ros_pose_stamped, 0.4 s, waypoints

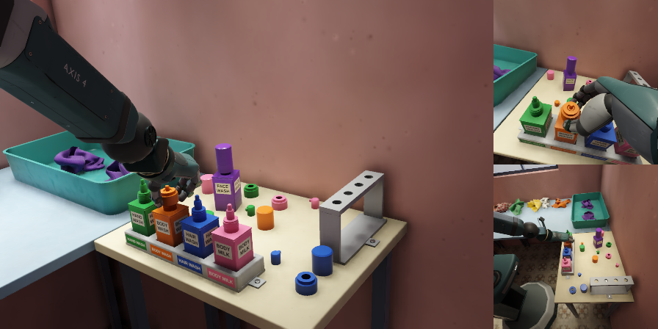R 508 227 920, 10 50 -86, 98 -19 0, 31, tips 14 24 124, 24 72 126, 7 69 124. Base. Camera 7 -395 1269, 71 61 -35, 63 -78 -7
pose: {position: {x: 0.5081, y: 0.2273, z: 0.9196}, orientation: {x: -0.744, y: -0.615, z: -0.203, w: 0.166}}
gripper: {position: 0.0310}
thumb: {thumb_x: 0.0139, thumb_y: 0.0244, thumb_z: 0.1242}
index: {index_x: 0.0243, index_y: 0.0716, index_z: 0.1258}
middle: {middle_x: 0.0066, middle_y: 0.0692, middle_z: 0.1244}
base: {forward: 0.0000, left: 0.0000, turn_left: 0.000}

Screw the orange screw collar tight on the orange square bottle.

pose: {position: {x: 0.5080, y: 0.2312, z: 0.9204}, orientation: {x: -0.528, y: -0.849, z: -0.003, w: -0.005}}
gripper: {position: 0.0380}
thumb: {thumb_x: 0.0139, thumb_y: 0.0214, thumb_z: 0.1242}
index: {index_x: 0.0243, index_y: 0.0756, index_z: 0.1258}
middle: {middle_x: 0.0066, middle_y: 0.0732, middle_z: 0.1244}
base: {forward: 0.0001, left: 0.0000, turn_left: 0.000}
